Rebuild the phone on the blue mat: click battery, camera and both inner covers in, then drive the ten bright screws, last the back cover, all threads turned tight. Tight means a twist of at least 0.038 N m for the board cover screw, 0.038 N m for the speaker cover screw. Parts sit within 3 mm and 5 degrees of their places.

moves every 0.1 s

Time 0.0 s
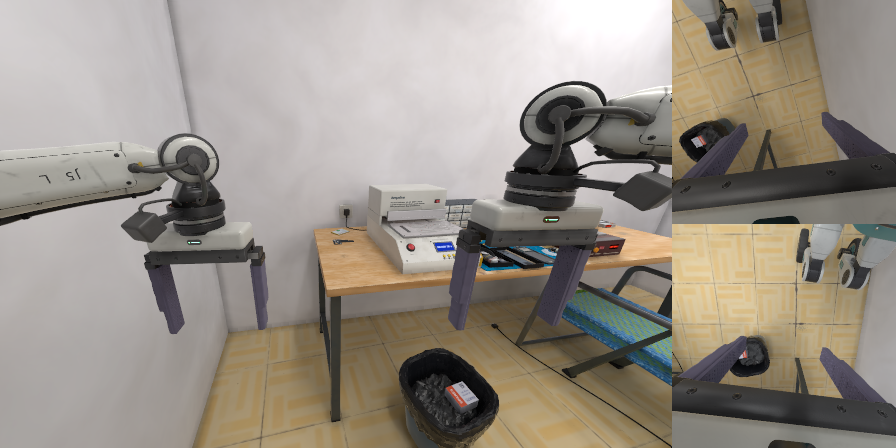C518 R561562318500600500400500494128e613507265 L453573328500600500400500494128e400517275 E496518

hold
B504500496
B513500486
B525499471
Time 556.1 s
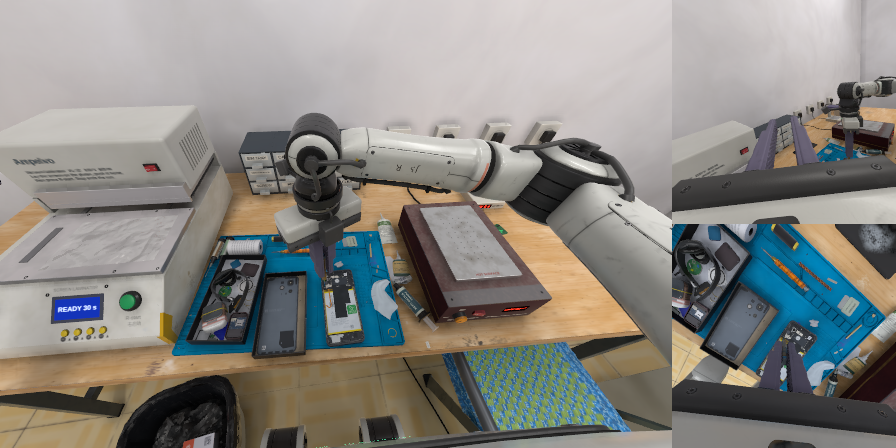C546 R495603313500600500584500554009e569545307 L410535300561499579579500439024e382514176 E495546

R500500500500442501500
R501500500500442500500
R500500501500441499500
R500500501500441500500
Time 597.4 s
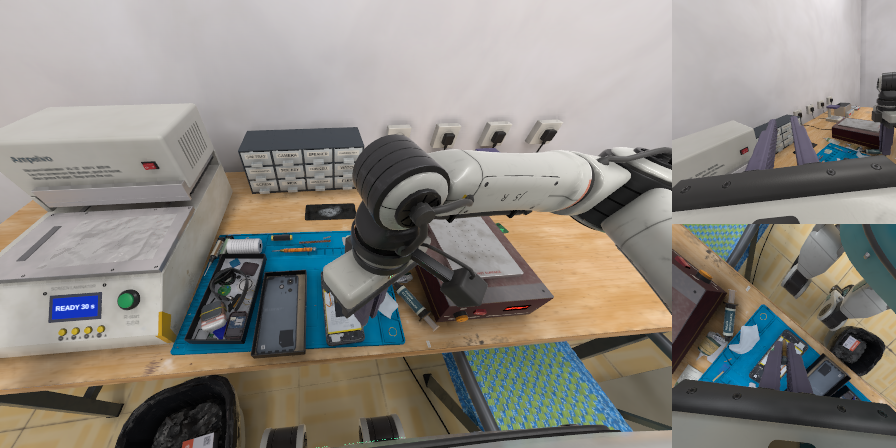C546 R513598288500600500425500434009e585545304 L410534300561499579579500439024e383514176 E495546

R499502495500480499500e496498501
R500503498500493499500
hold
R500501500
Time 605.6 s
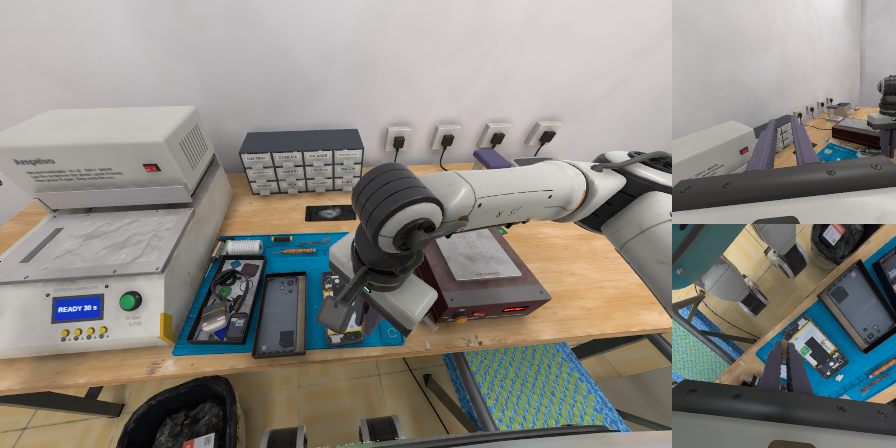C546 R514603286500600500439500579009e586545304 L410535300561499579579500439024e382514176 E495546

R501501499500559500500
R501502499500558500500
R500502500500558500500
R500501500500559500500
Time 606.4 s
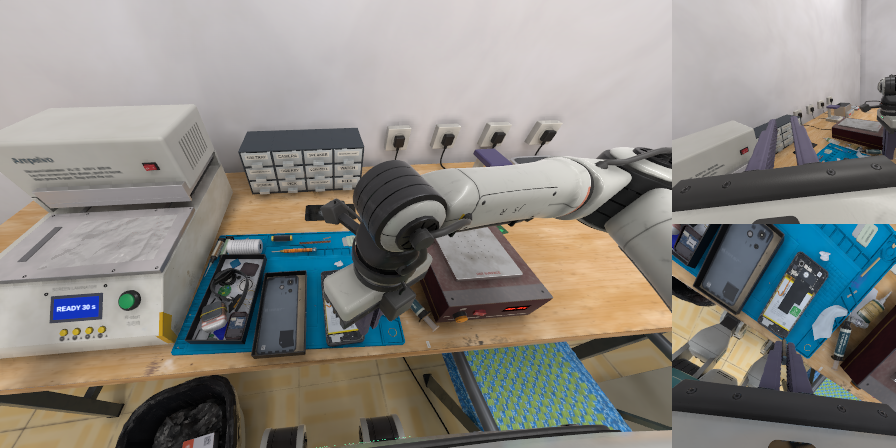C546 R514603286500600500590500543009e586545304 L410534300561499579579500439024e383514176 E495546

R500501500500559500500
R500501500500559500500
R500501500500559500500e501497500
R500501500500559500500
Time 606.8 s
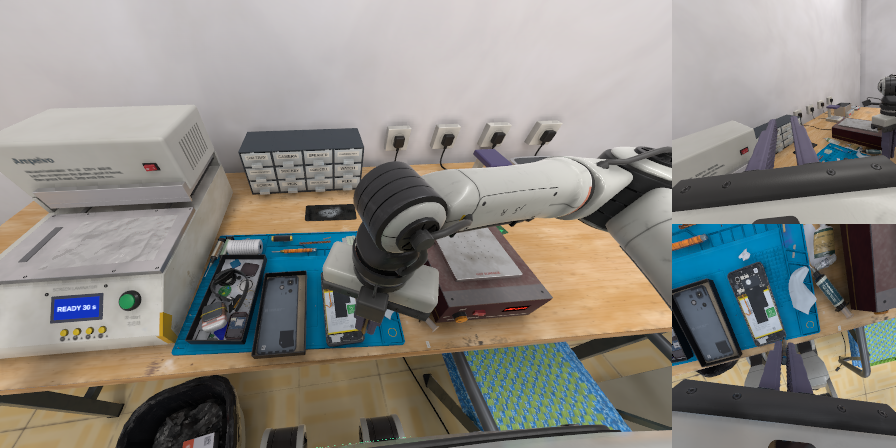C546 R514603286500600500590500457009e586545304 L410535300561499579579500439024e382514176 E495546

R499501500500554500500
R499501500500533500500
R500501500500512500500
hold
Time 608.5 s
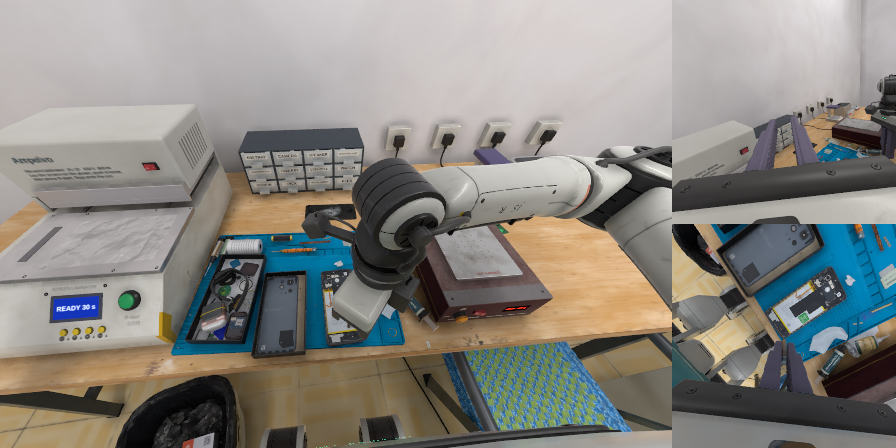C546 R514602286500600500548500588009e586544304 L410534300561499579579500439024e383514176 E495546

R500500500500442500500
R500500501500442500500
R500500501500442500500
R500500500500441500500
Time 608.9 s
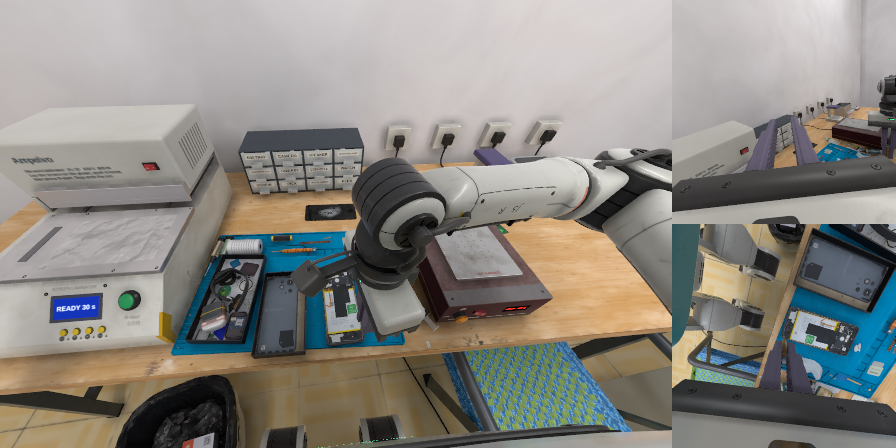C546 R514602286500600500463500593009e586545304 L410534300561499579579500439024e383514176 E495546

R500500500500441500500e501498500
R500500500500442500500
R500500500500442500500
R499500500500442499500
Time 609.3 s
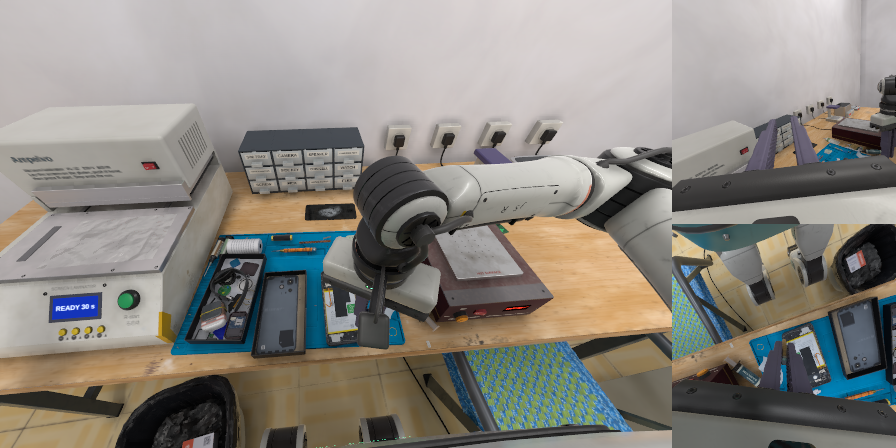C546 R514602286500600500404500529009e586545304 L410534300561499579579500439024e383514176 E495546

R499500500500441499500
R499500500500441500500
R500500500500442500500
R500500500500446500500e501497500
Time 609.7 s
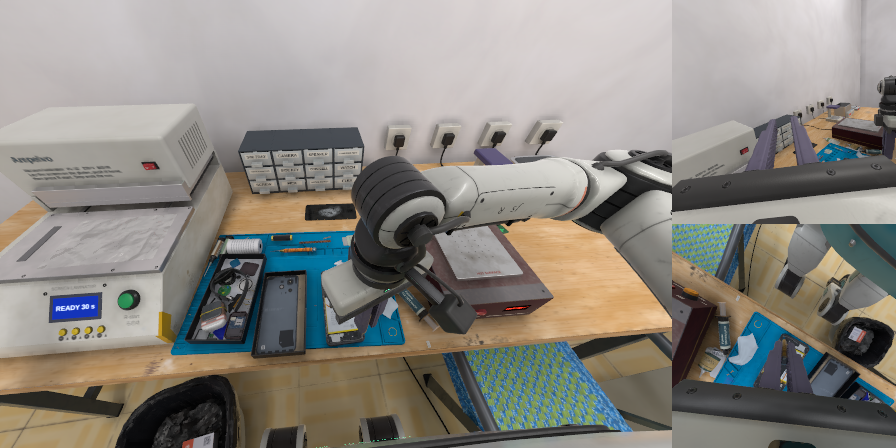C546 R513602286500600500412500453009e586545304 L410534300561499579579500439024e383514176 E495546

R500501500500466500500
R501503500500492500500
R501503500500523500500
R501501500500547500500
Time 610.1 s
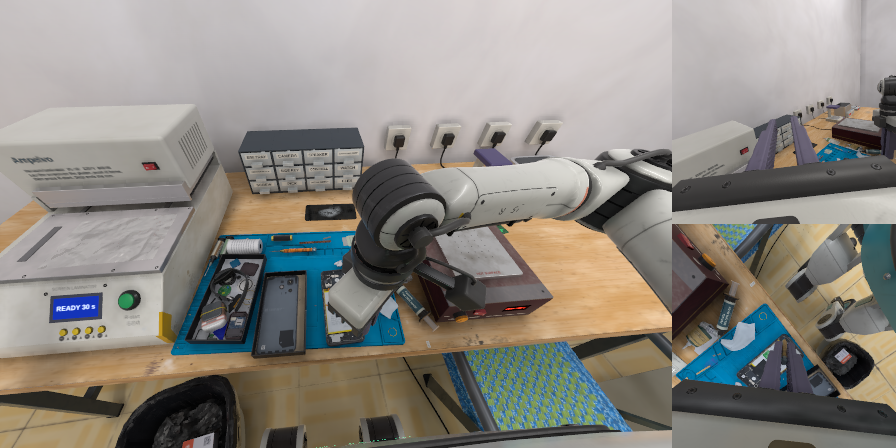C546 R513603286500600500426500432009e586545304 L410534300561499579579500439024e383514176 E495546

R501501500500557500500
R500502500500559500500
R500502500500560500500
R500501500500560500500
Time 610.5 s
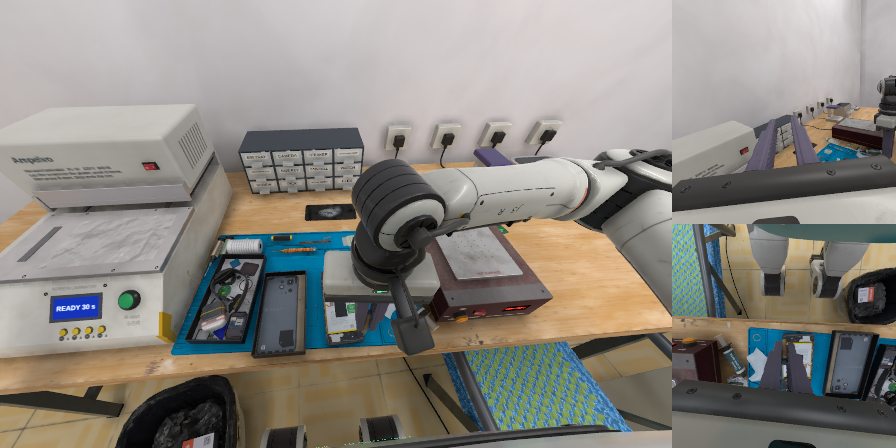C546 R514603286500600500401500513009e586545304 L410534300561499579579500439024e383514176 E495546

R501502500500559500500
R501502500500559500500
R501501500500559500500
R500501500500559500500
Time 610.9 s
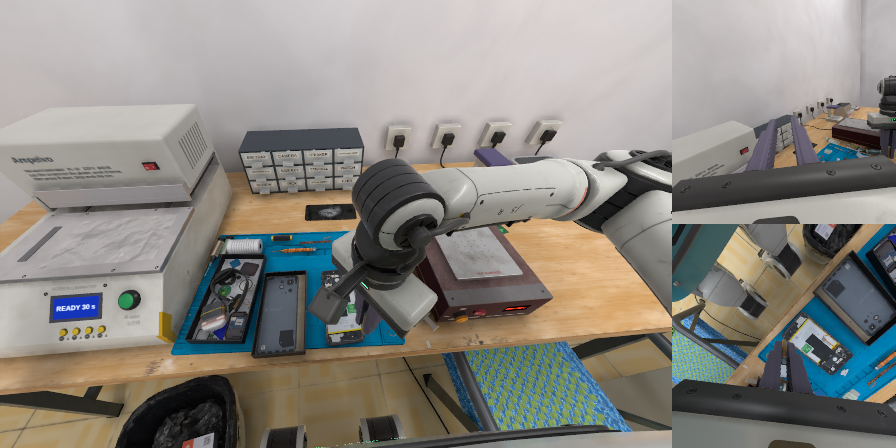C546 R514603286500600500438500579009e586545304 L410534300561499579579500439024e383514176 E495546

R500502499500560500500
R500501499500559500500
R500501499500559500500
R500502500500559500500
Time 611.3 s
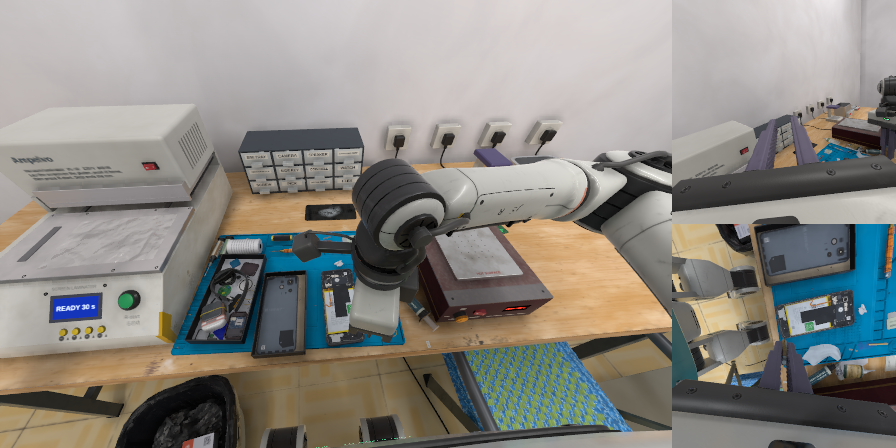C546 R514603286500600500534500594009e586546304 L410534300561499579579500439024e383514176 E495546

R500501500500559500500
R500501500500559500500
R500501499500558500500
R500501499500558500500
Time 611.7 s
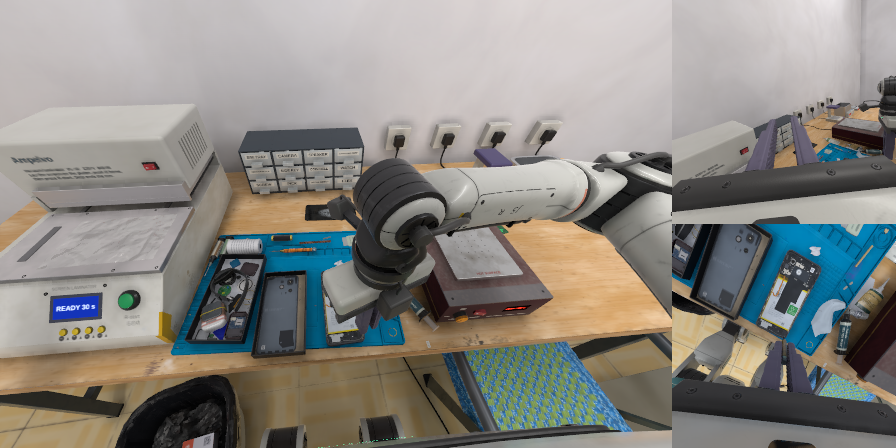C546 R514603286500600500594500533009e586546304 L410534300561499579579500439024e383514176 E495546

R500501500500559500500
R499501500500559500500
R499501500500558500500e498498500
R500501500500554500500
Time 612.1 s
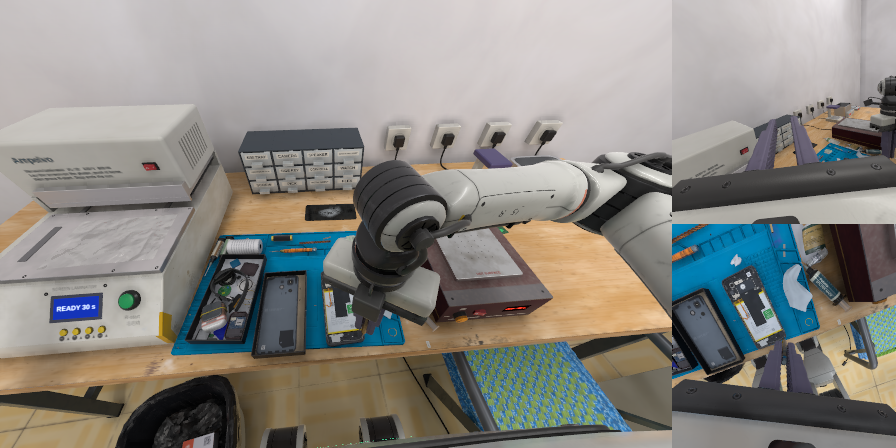C546 R513603286500600500585500447009e586546304 L410535300561499579579500439024e382514176 E495546

R500501500500534500500
hold
hold
R500501500500500500500
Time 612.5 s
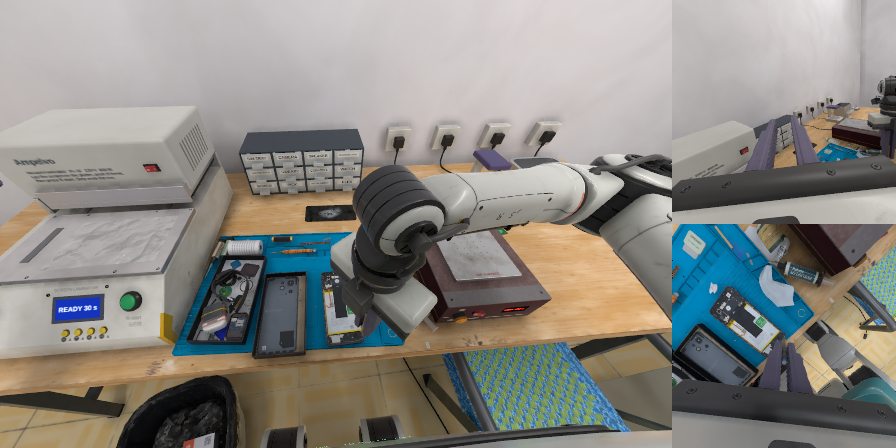C546 R513604286500600500565501424009e586547304 L410535300561499579579500439024e382514176 E495546

hold
hold
R500500500
R499498500500495500500
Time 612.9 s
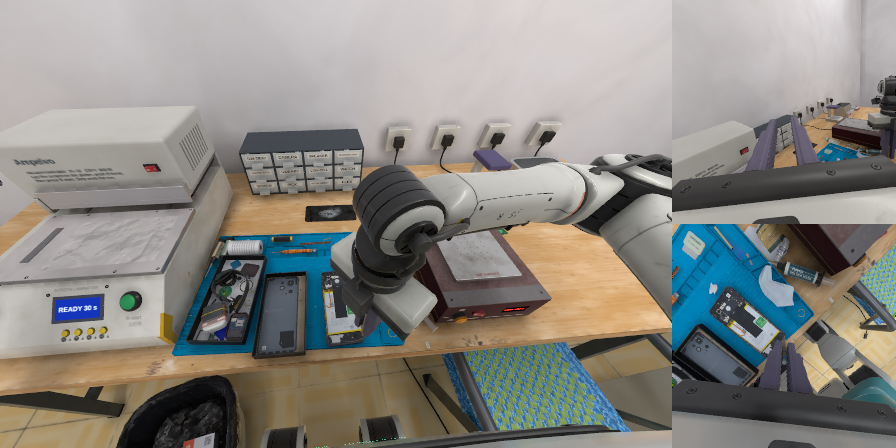C546 R513604286500600500566501425009e586547304 L410535300561499579579500439024e382514176 E495546

R499498500500475500500
R500499500500453500500
R501500500500443500500
R501500500500442500500
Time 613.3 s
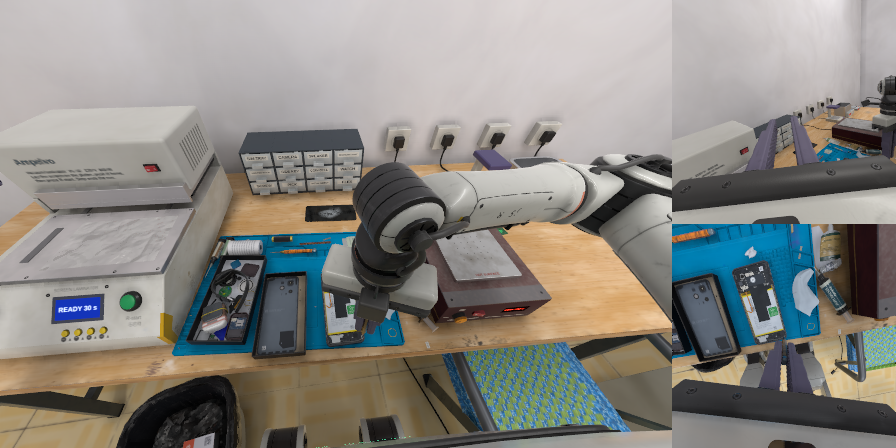C546 R513603286500600500599500484009e586547304 L410535300561499579579500439024e382514176 E495546

R501500500500442500500
R500500500500442500500
R500500500500442500500
R500500500500441500500
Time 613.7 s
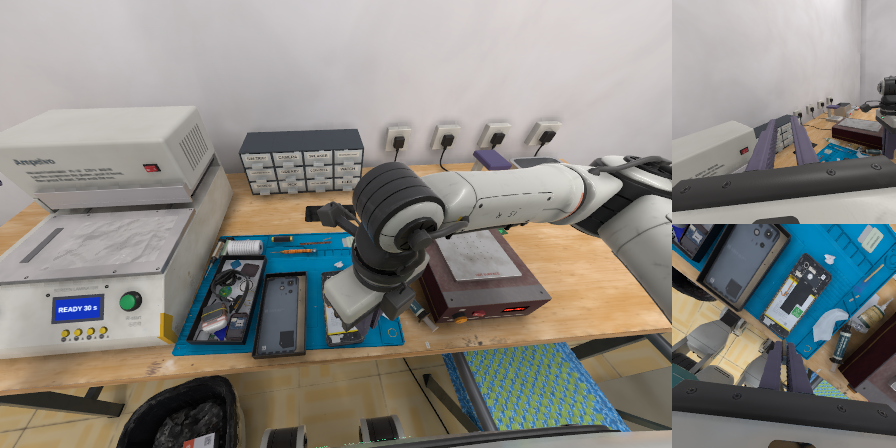C546 R514603286500600500582500558009e586547304 L410535300561499579579500439024e382514176 E495546

R501500501500441500500
R501500501500442500500
R500500501500442500500e500497500
R500500500500441500500
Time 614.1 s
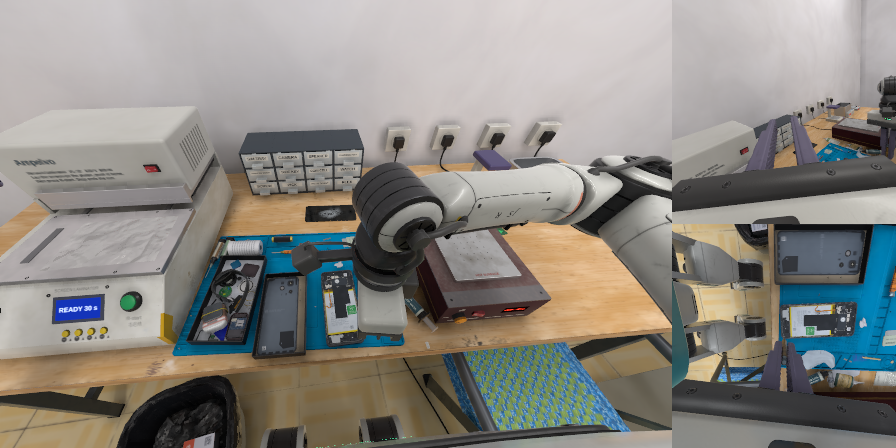C546 R514604286500600500495500600009e586547304 L410535300561499579579500439024e382514176 E495546

R500500500500441500500
R500500500500442500500
R499500501500442500500
R499500500500442500500
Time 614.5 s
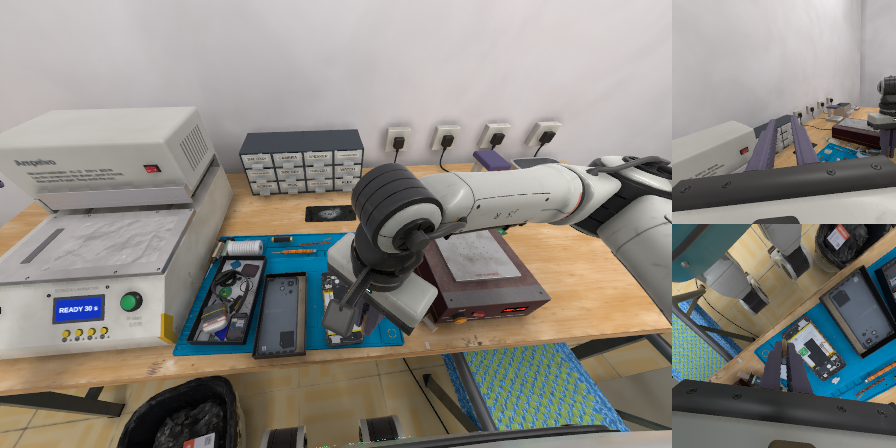C546 R514604286500600500419500559009e586547304 L410536300561499579579500439024e382514176 E495546

R500500500500442500500
R500500500500441500500
R500500500500441500500
R499499500500442500500
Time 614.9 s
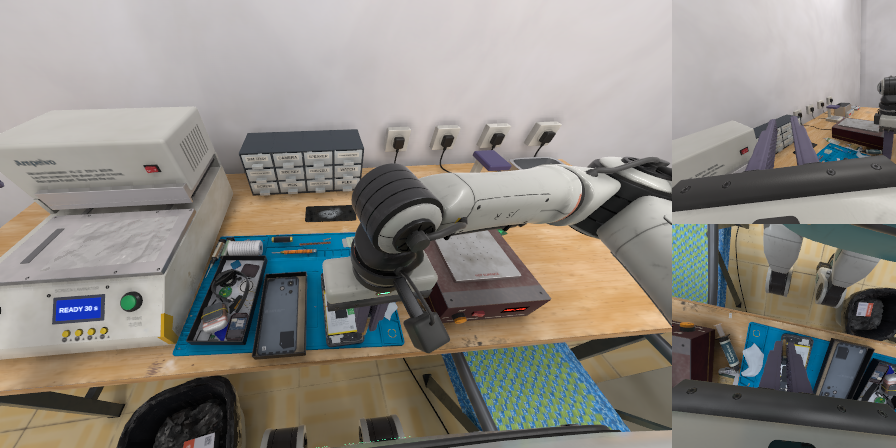C546 R513604286500600500403500474009e586547304 L410536300561499579579500439024e382514176 E495546

R499499500500442500500
R500500500500446500500
R500502500500466500500
R500503499500492500500
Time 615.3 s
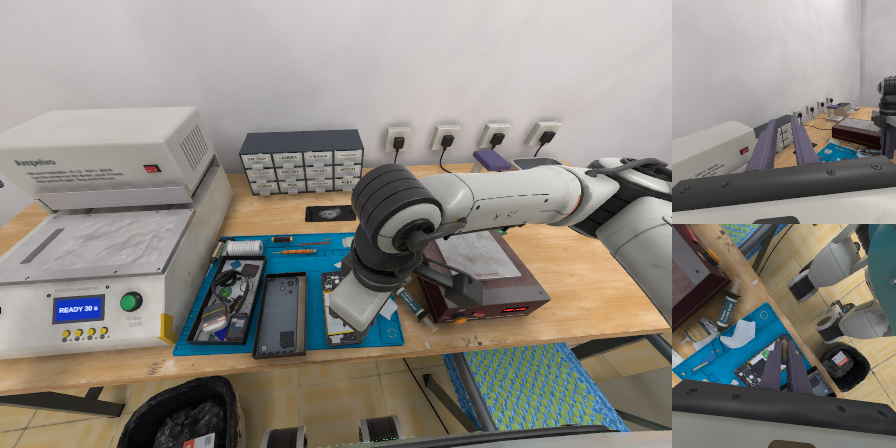C546 R513604286500600500437500422009e586548304 L410536300561499579579500439024e382514176 E495546

R501502499500523500500
R501501500500547500500
R501502501500557500500
R500502500500559500500
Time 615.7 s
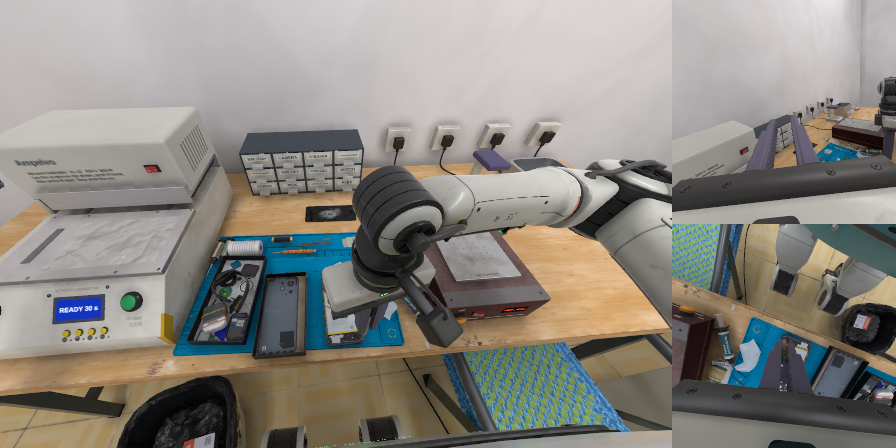C546 R514604286500600500402500480009e586548304 L410536300561499579579500439024e382514176 E495546

R500501500500559500500e500497501
R501502500500559500500
R501502500500559500500
R501502500500559500500
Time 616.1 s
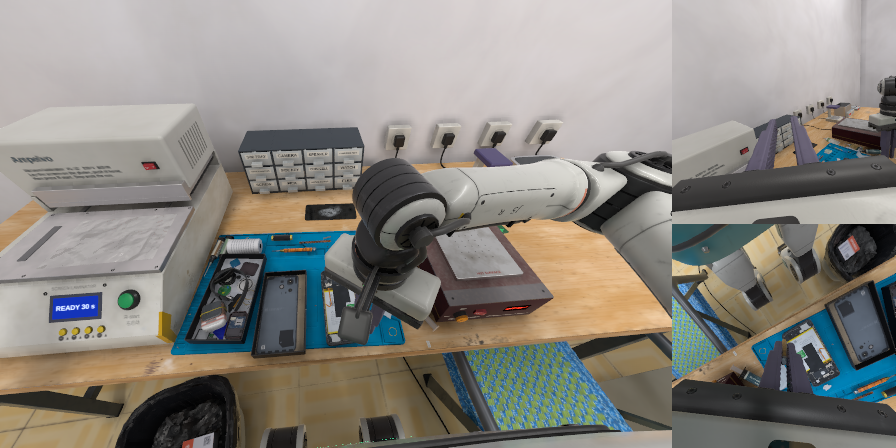C546 R514602286500600500422500563009e586546304 L410534300561499579579500439024e383514176 E495546

R501502500500559500500
R501501500500559500500
R501501500500560500500
R500502499500560500500
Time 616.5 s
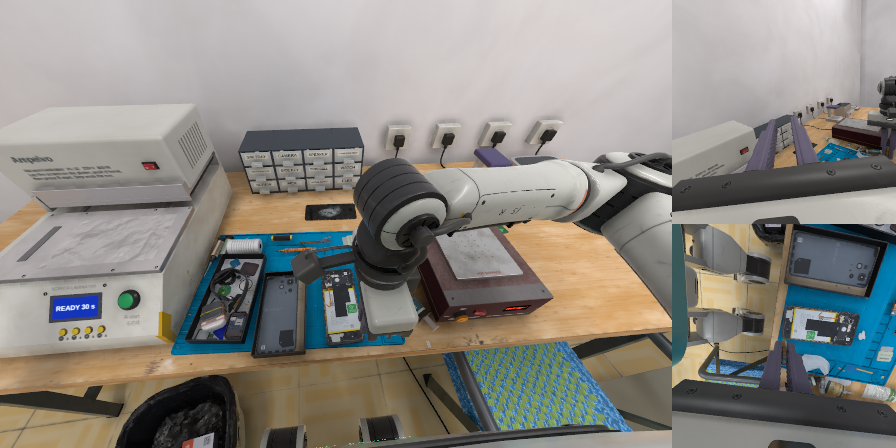C546 R514602286500600500490500599009e586546304 L410534300561499579579500439024e383514176 E495546

R500502499500559500500
R500501499500558500500
R500501500500559500500
R500501500500559500500
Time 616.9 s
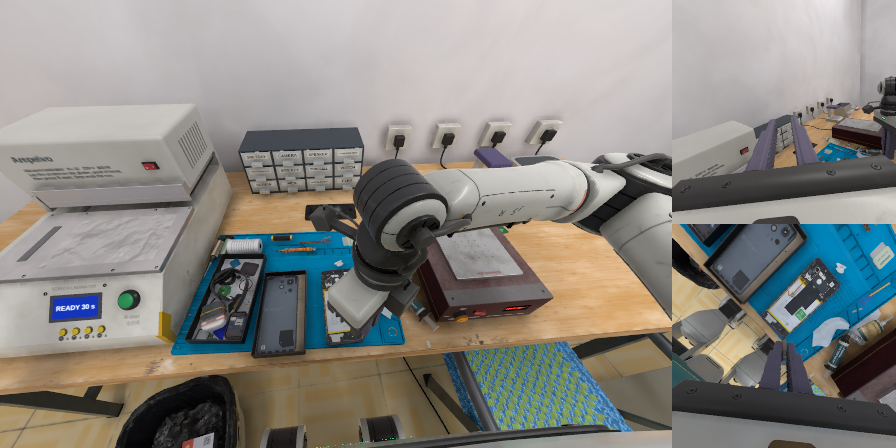C546 R514602286500600500579500562009e586546304 L410534300561499579579500439024e383514176 E495546

R500501500500559500500
R500501500500559500500
R500501500500558500500
R499501500500558500500
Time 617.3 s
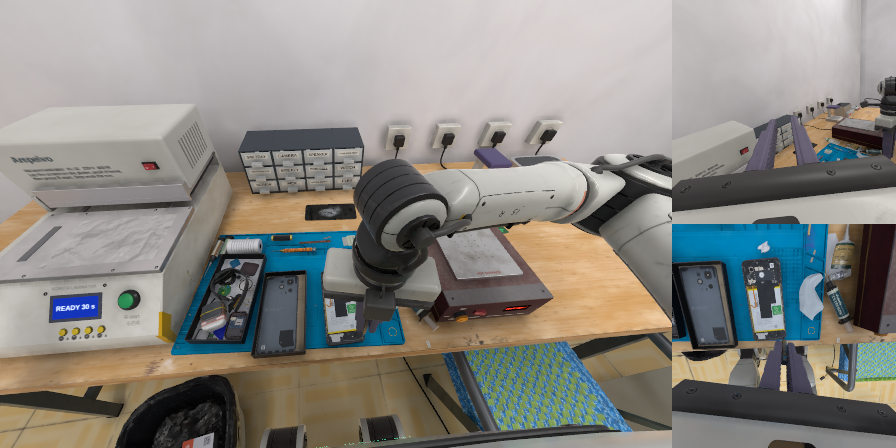C546 R514602286500600500598500478009e586547304 L410534300561499579579500439024e383514176 E495546

R499501500500559500500
R500501500500555500500
R500501500500534500500
hold
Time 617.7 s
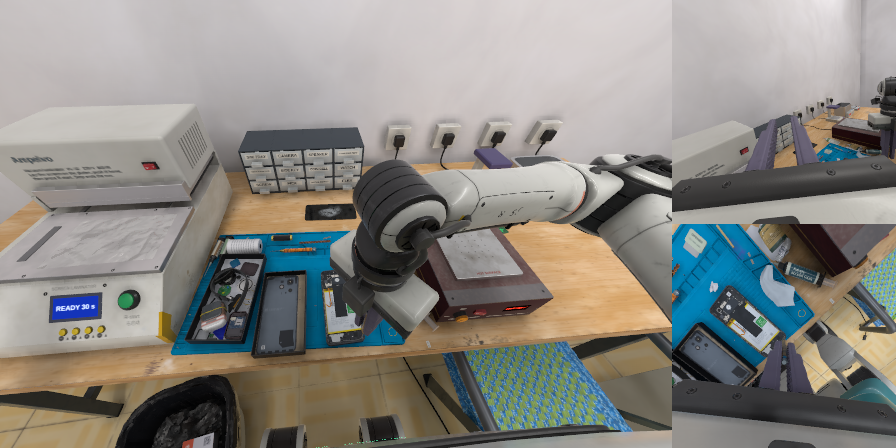C546 R513602286500600500566500424009e586547304 L410534300561499579579500439024e383514176 E495546

R500501500500502500500
hold
hold
R500500500
R499498500500495500500
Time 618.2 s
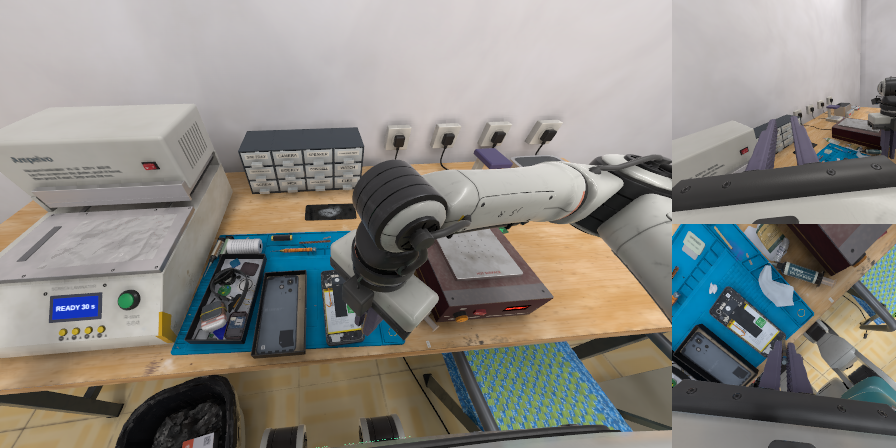C546 R513602286500600500565500424009e586547304 L410534300561499579579500439024e383514176 E495546

R499498500500475500500
R500499500500453500500
R501500500500443500500
R501500500500442500500
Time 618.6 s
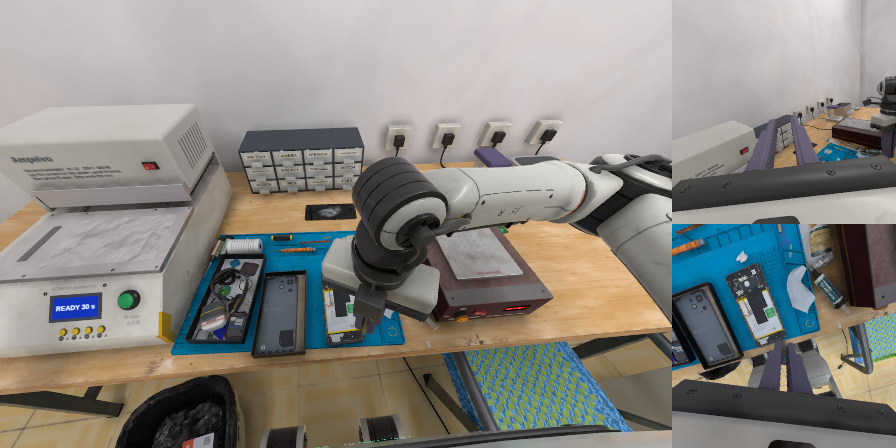C546 R513602286500600500593500463009e586547304 L410534300561499579579500439024e383514176 E495546

R500500500500442500500
R500500501500442500500e502496500
R500500501500442500500
R501500500500442500500
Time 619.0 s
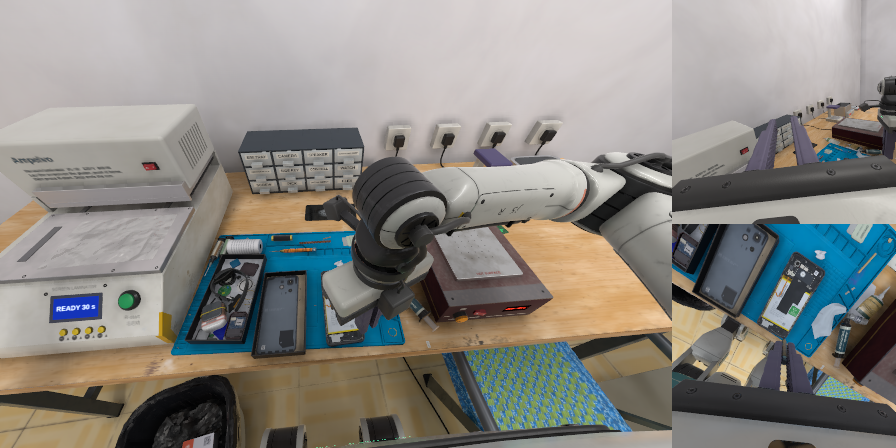C546 R514602286500600500582500558009e586546304 L410534300561499579579500439024e383514176 E495546

R501500500500441500500
R500500501500441500500
R500500501500442500500
R500500500500442500500
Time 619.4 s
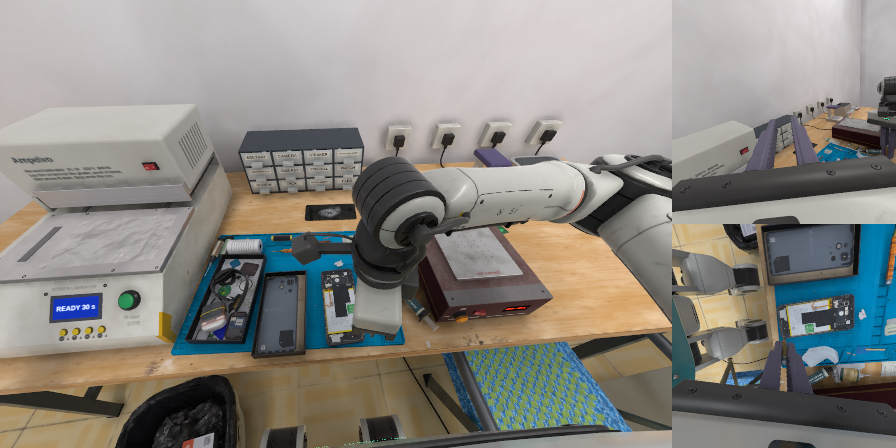C546 R514602286500600500506500600009e586547304 L410534300561499579579500439024e383514176 E495546

R500500500500441500500
R499500500500441500500
R499500500500442500500
R500500500500442500500e501496500
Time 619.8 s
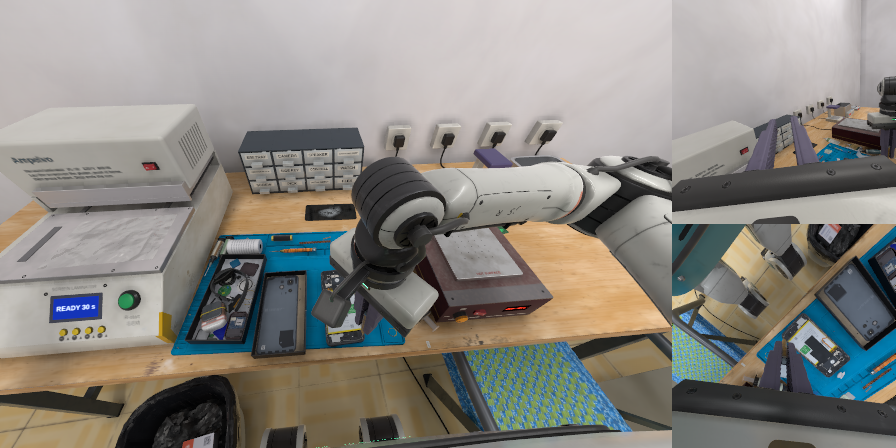C546 R514602286500600500426500567009e585547304 L410534300561499579579500439024e383514176 E495546

R500500500500442500500
R500500500500442500500
R500500500500441500500
R500500500500441500500
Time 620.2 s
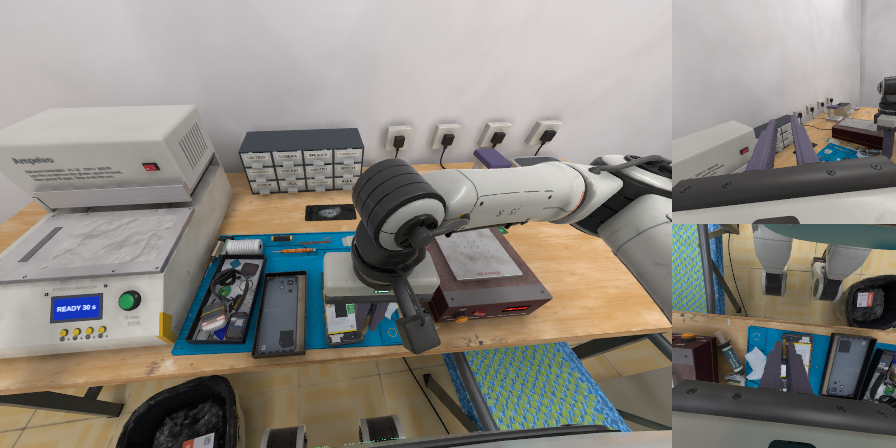C546 R513603286500600500401500485009e586547304 L410534300561499579579500439024e382514176 E495546

R499500500500442500500
R499500500500446500500
R500502500500466500500
R501503499501492500500
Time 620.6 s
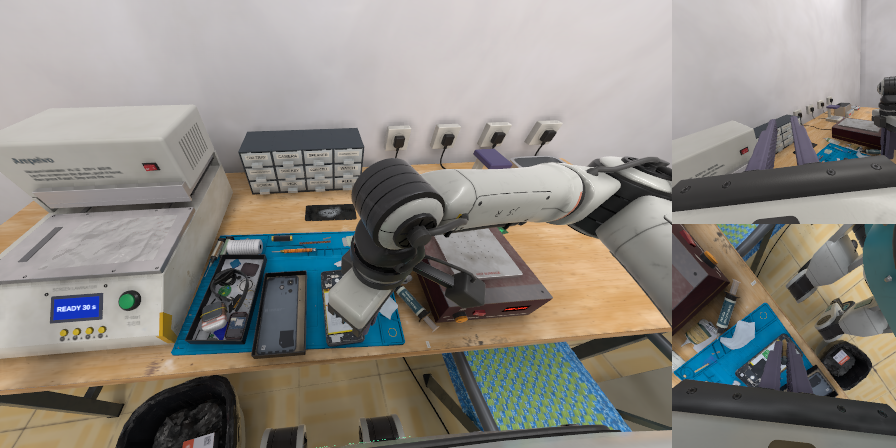C546 R513603286500600500437500423009e586548304 L410534300561499579579500439024e383514176 E495546

R501502499500523500500
R501502500500547500500
R501502501500557500500
R501502500500559500500
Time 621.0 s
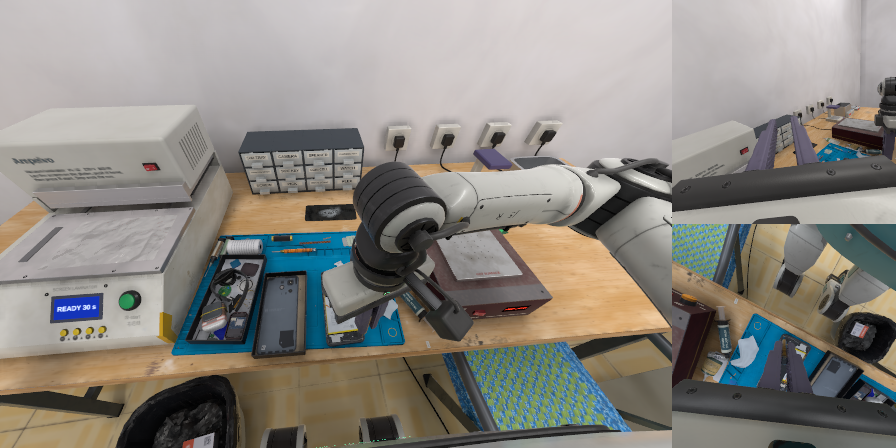C546 R514603286500600501409500458009e586548304 L410534300561499579579500439024e382514176 E495546

R500502500499559500500
R500502500499559500500
R501502500500560500500e501498500
R501502499500560500500
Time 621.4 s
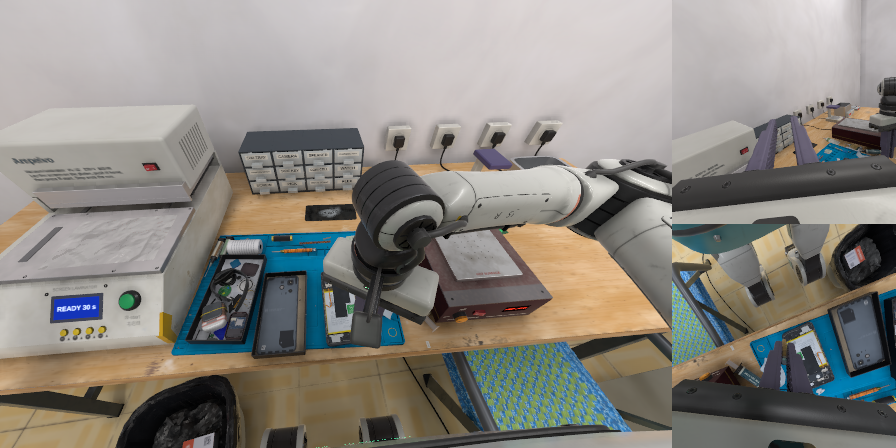C546 R514603286500600500416500554009e586548304 L410534300561499579579500439024e382514176 E495546

R501502499500560500500
R500502499500559500500
R500502499500559500500
R500502500500560500500
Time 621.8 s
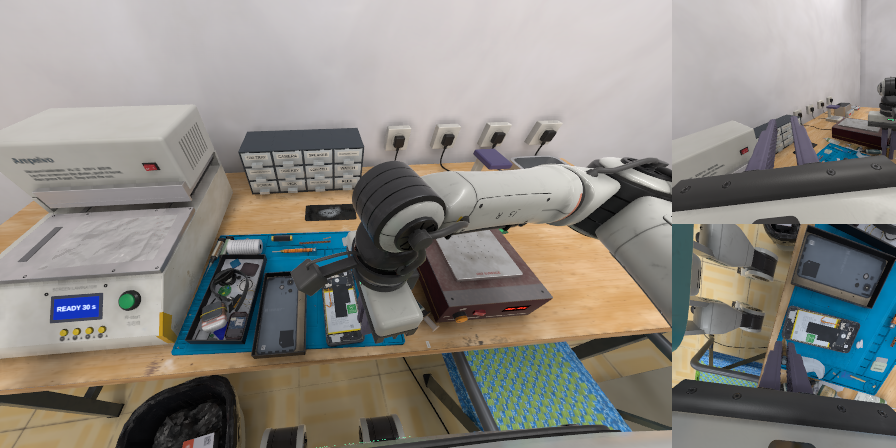C546 R514603286500600500489500599009e586548304 L410534300561499579579500439024e383514176 E495546

R500501500500560500500
R500501500500559500500
R500501499500559501500
R500501499500559501500
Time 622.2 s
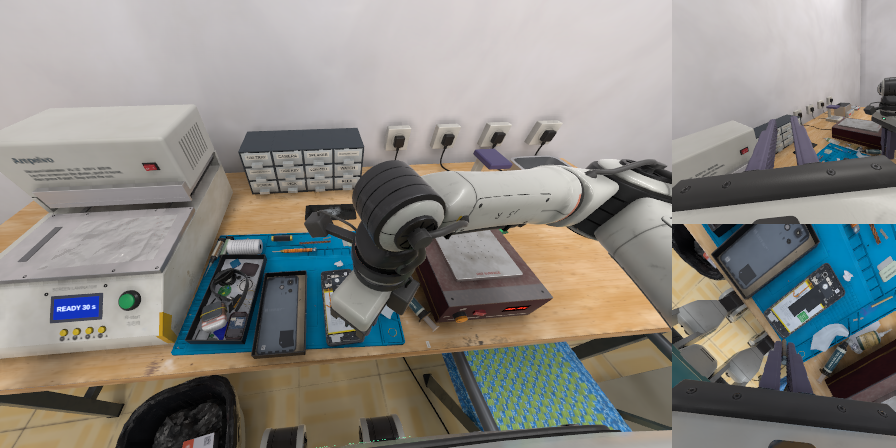C546 R514603286500600500562500578009e586548303 L410534300561499579579500439024e383514176 E495546

R499501499500559500500
R499501500500560500500
R499501500500560500500
R500501500500559500500
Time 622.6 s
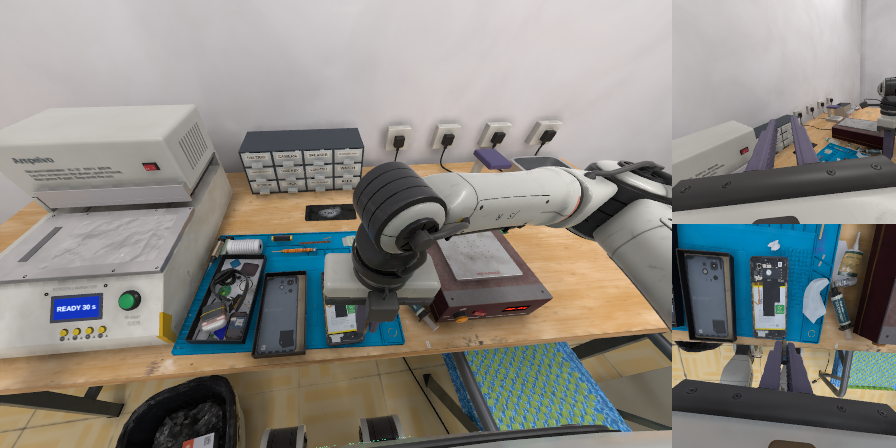C546 R514603286500600500600500500009e585549304 L410534300561499579579500439024e383514176 E495546

R500501500500559500500
R500501500500555500500
R500501500500534500500
R500501500500512500500
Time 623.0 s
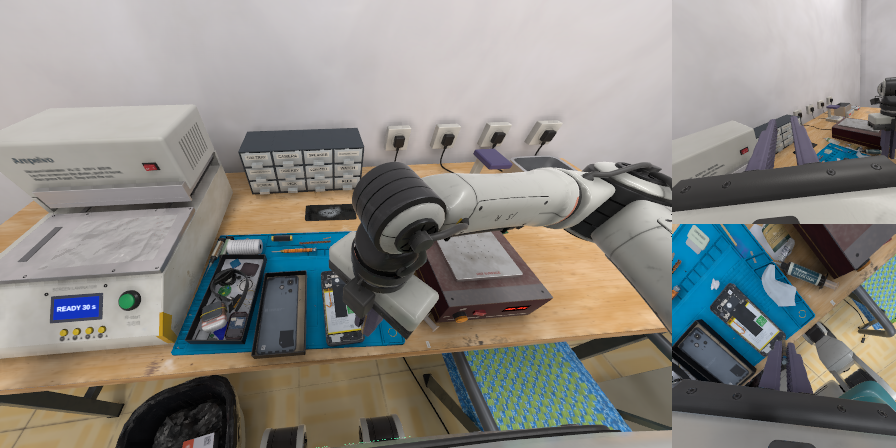C546 R513603286500600500567500426009e585549304 L410534300561499579579500439024e383514176 E495546

hold
hold
R500500500e500494500
R499498500499496500500e503485501
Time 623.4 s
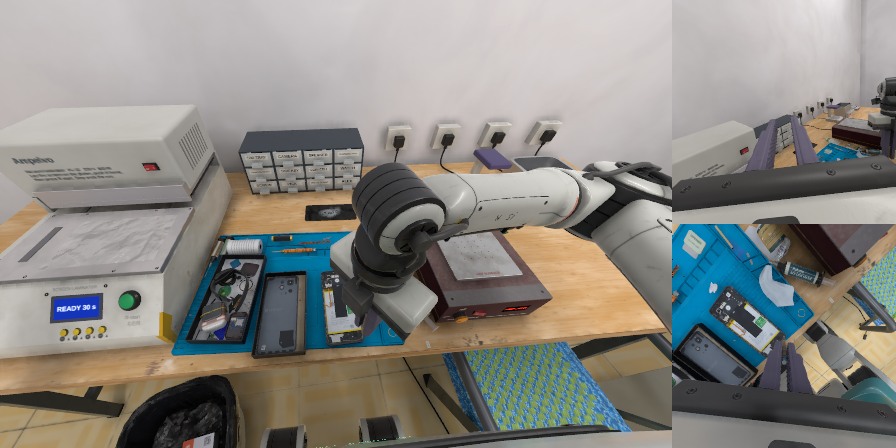C546 R513603286500600500566500425009e585549304 L410535300561499579579500439024e382514176 E495546

R499498501500476500500e503485501
R500499500500454500500
R501500500500444500500
R501500500500442500500
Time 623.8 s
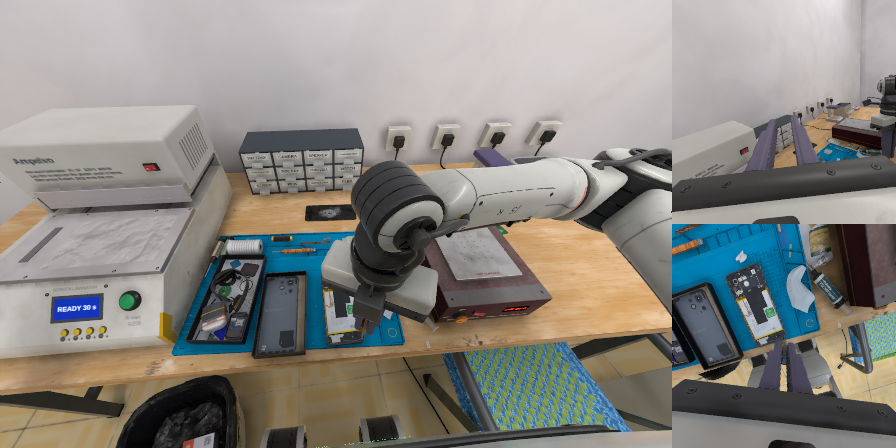C546 R513603286500600500596500473009e586545304 L410535300561499579579500439024e382514176 E495546

R500500500500441500500
R500500500500441500500
R500500501500442500500
R501500500500442500500
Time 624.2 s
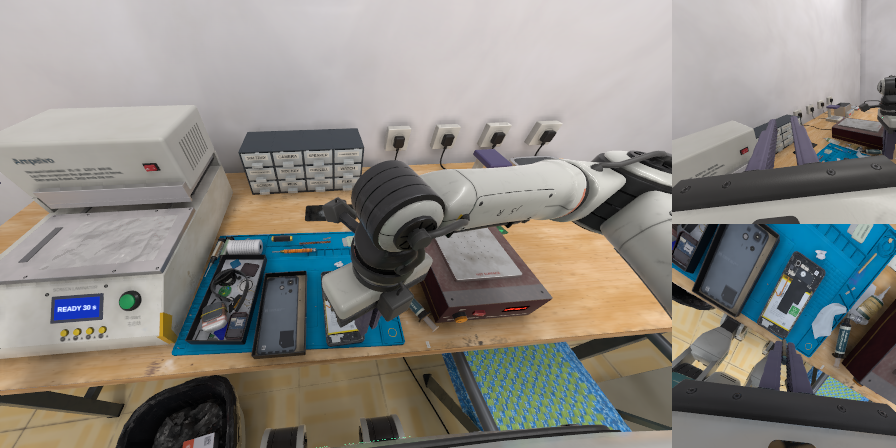C546 R514603286500600500581500558009e586546304 L410535300561499579579500439024e382514176 E495546

R500500500500442500500
R500500501500442500500e501498500
R500500501500441500500
R500500500500441500500
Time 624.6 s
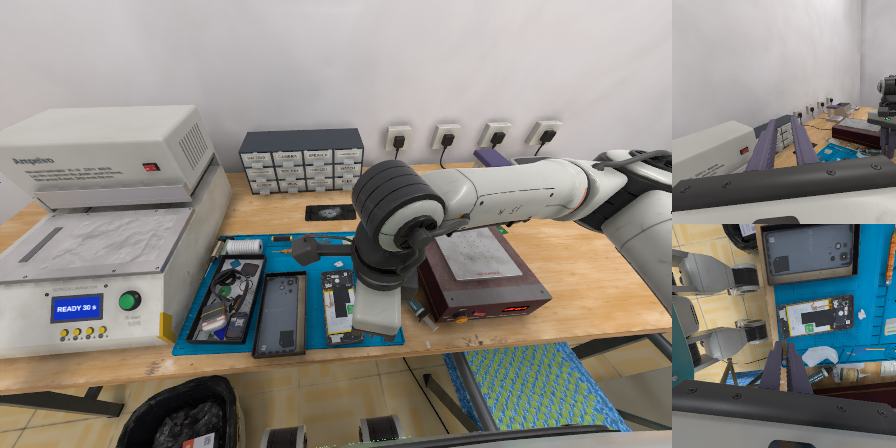C546 R514603286500600500517500599009e586545304 L410535300561499579579500439024e382514176 E495546

R500500500500442500500
R500500500500442500500
R500500500500441500500
R500500500500441500500
